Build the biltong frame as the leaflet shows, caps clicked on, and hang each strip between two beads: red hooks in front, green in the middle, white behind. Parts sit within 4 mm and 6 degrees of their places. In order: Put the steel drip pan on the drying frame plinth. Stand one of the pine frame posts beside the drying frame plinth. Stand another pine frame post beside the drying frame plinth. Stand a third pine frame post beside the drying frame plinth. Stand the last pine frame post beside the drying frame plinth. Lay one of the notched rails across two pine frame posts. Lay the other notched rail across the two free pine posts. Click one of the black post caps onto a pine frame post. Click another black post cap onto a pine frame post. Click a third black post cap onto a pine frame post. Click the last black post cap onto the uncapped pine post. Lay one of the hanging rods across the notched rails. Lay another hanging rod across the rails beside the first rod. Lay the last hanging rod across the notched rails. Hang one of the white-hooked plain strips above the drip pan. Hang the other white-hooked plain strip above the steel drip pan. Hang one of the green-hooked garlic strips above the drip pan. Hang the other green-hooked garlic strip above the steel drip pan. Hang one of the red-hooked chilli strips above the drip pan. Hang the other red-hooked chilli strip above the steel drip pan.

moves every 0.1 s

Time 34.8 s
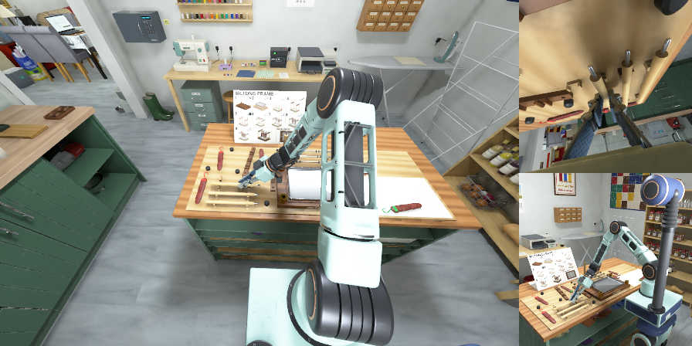C550 R479665375430571503496500400014e543539331

R526468495502504497500
R535464494503506496500
R542462494503508494500
R546461493503509492500
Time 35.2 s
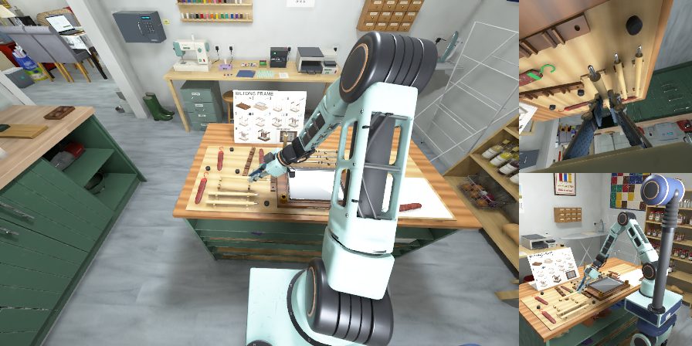C550 R494650373435575513486506401014e545523317

R548461494502509491500
R550462496501509489500
R551464498499509486500
R552467500498508483500
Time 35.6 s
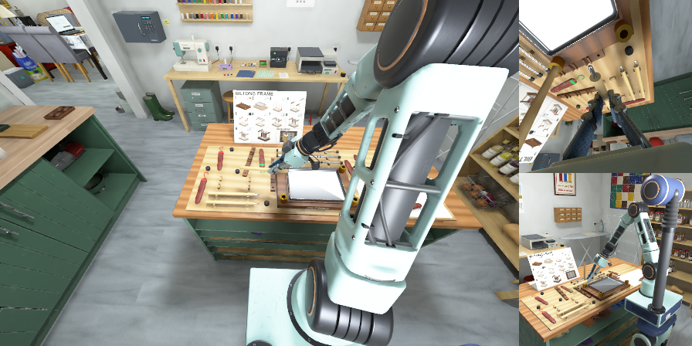C550 R516633371451584524474512404014e542508296

R554470504496507480500
R556474507494506477500
R558479512492504474500
R561484516490503472500
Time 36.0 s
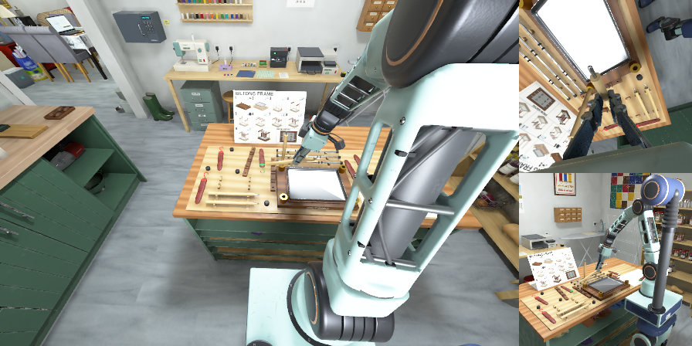C550 R540621373483597520470514406014e537504289

R562489519490501470500
R562493522489498469500
R561497524489495469500
R561500526490494470500
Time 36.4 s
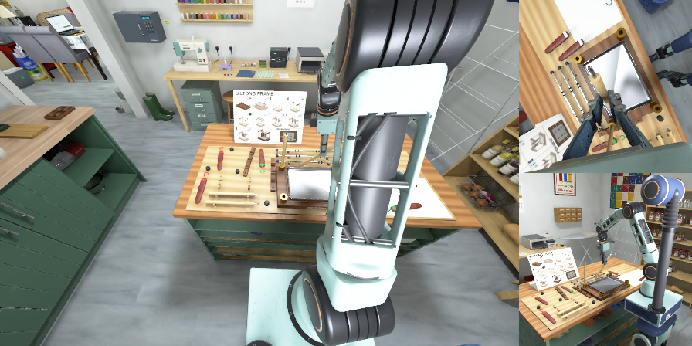C550 R567618382526597504478510403014e531511303

R560502526491493471500
R558503526491491473500
R553503524493491477500
R545502520495493481500
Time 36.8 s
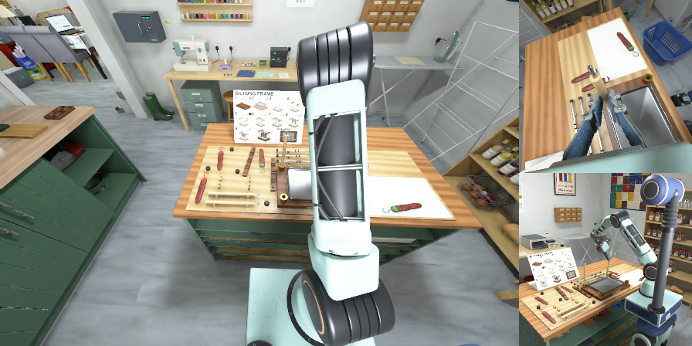C550 R591619392559580497491503400014e526525319

R532501514496494486500
R518502510498496491500
R508501505
R503500502
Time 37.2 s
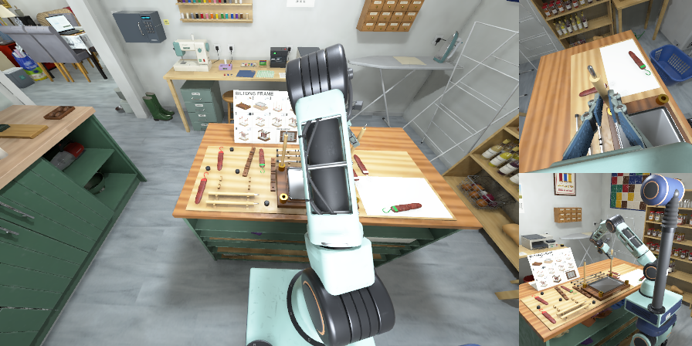C550 R601619397570571497496500400014e524531325

hold
R500500500
hold
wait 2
R500501500
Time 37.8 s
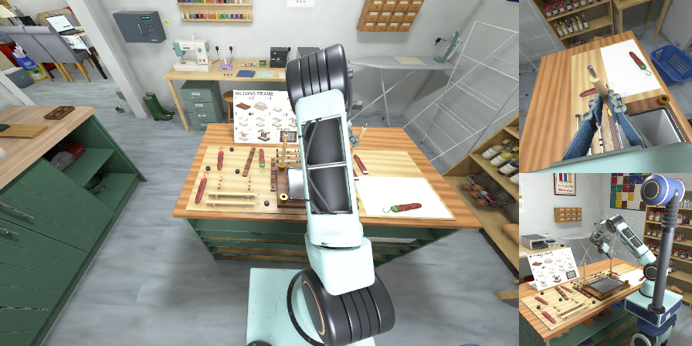C550 R601619397570571498497500400014e524531325

R501502500
R501504501
R502505501
R502505501
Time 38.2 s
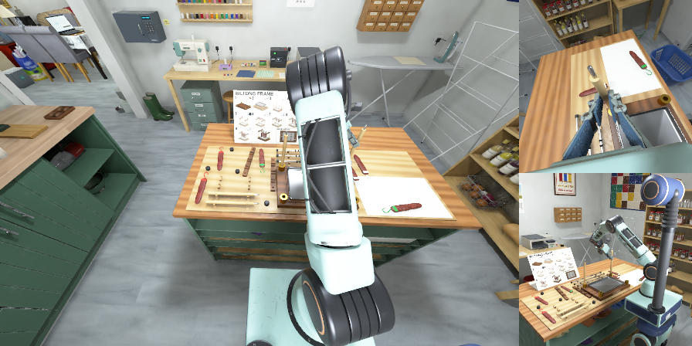C550 R602621397570571498497500400014e524532326

R501505501
R501505501
R500505500
R500505500
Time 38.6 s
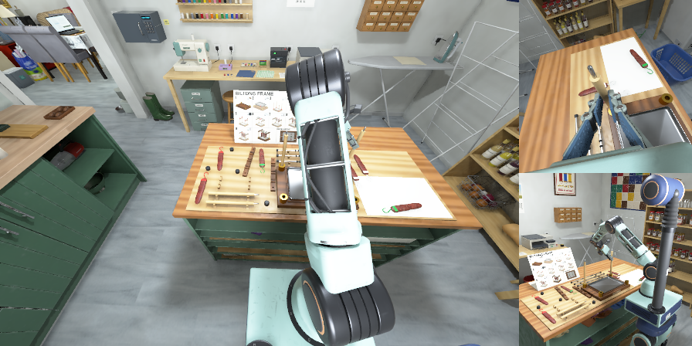C550 R602623398570571498497500400014e524533327

R500506500
R500506500
R500506500
R501505499
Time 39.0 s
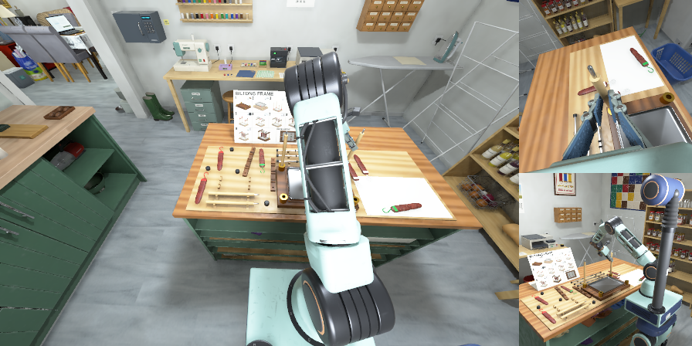C550 R602626398570571498497500400014e524534328

R501505499
R500505500
R500506500
R500506500
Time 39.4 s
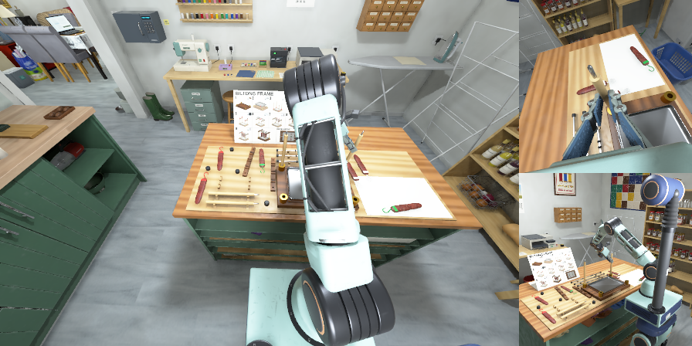C550 R602628398570571498497500400014e524535328

R500505500
R500505500
R500506500
R500506500
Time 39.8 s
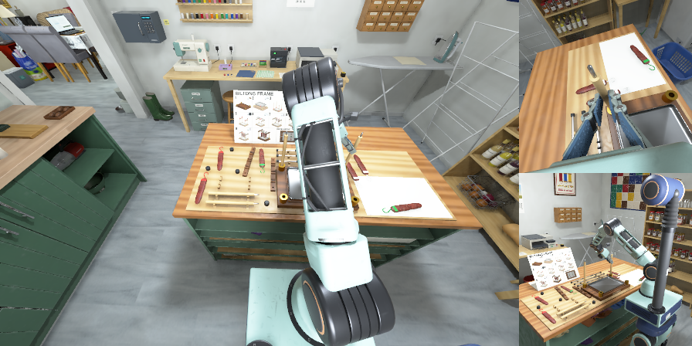C550 R602630398571571498497500400014e524537329

R500505500
R500500500
hold
hold
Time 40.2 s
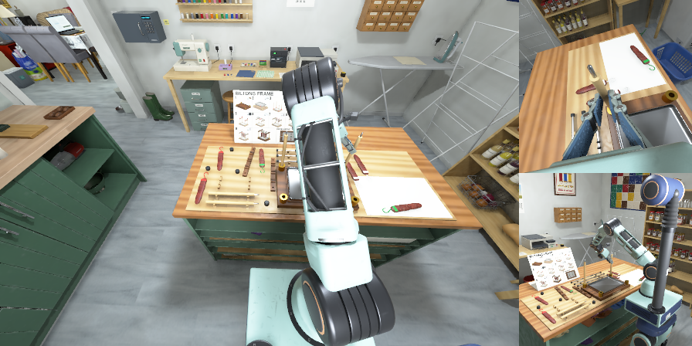C550 R602630398571571498497500400014e523537329

hold
R500500500
hold
R500500500500500500517
hold
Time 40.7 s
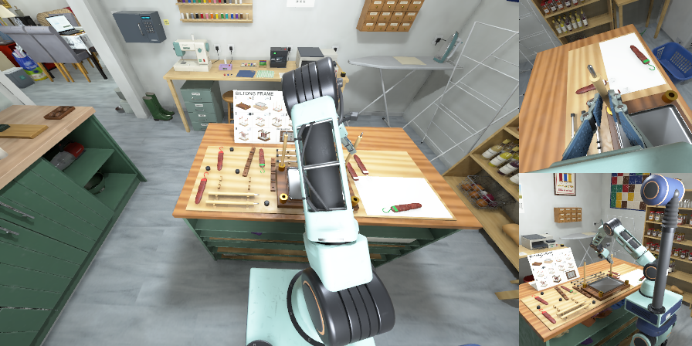C550 R602630398571571498497500400020e523537329

hold
hold
R499499500
R496496500
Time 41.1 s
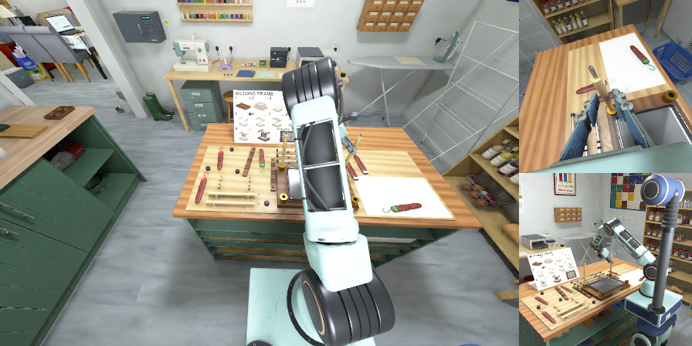C550 R602630398571571498497500400031e523536329

R491492500
R484489499500500502500
R475489496499501505500
R465491491499501510500
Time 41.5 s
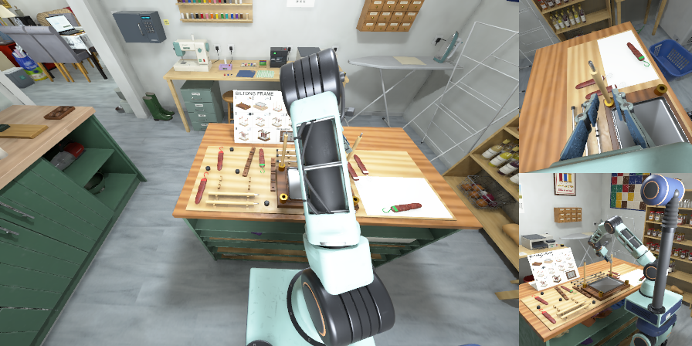C550 R593626396567575497496499400032e522533326

R455498487499502516500
R448506482499502522500
R444512480499503527500
R442514479499503530500
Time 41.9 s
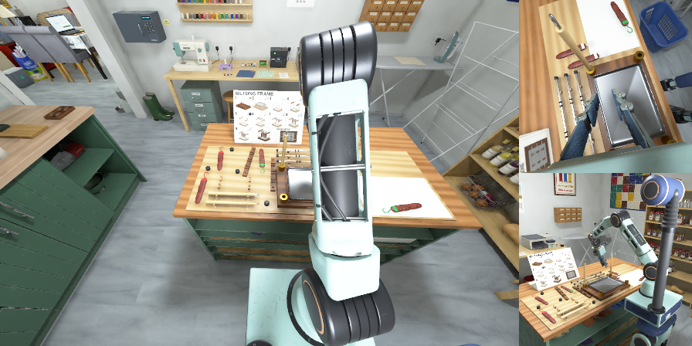C550 R570628388538593495494497400032e526523318

R441516479500503532500
R440517479501503533500
R441518480502502533500
R441518480502501533500
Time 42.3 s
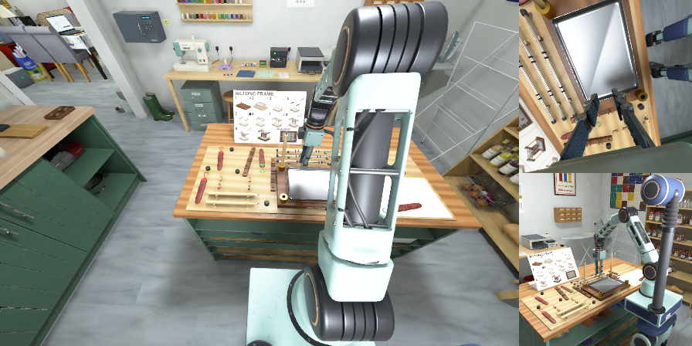C550 R544636379491599496493495400032e536517311

R442518481503501532500
R442519481503501530500
R443519481503500527500
R442521482503500524500
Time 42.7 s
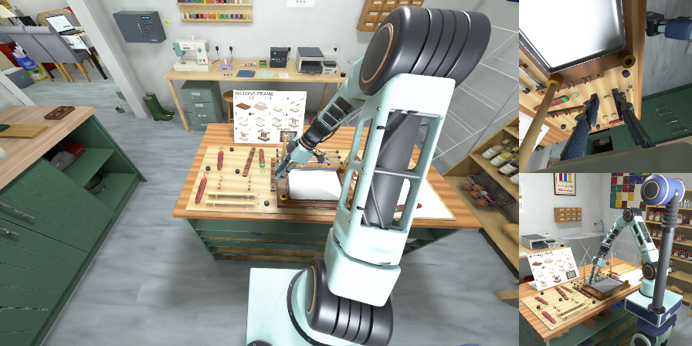C550 R518644370451587500495497400031e547518311

R444523484503500521500
R445525485503499517500e525523519
R448526487503499514500e522527521
R455526491502500510500e515528522
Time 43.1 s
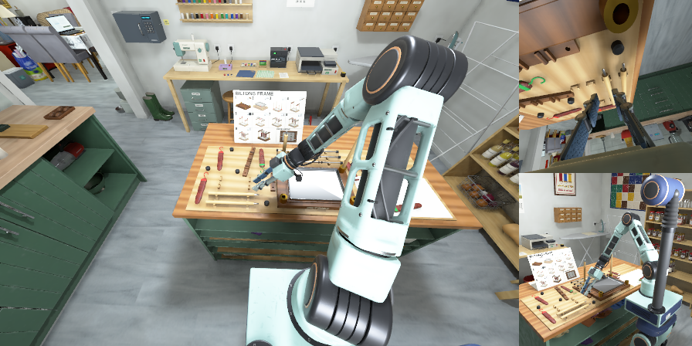C550 R495655364432574502497499400032e556526319

R466523494501500506500e510525520
R478516497
R488510498
R495504499500500501500
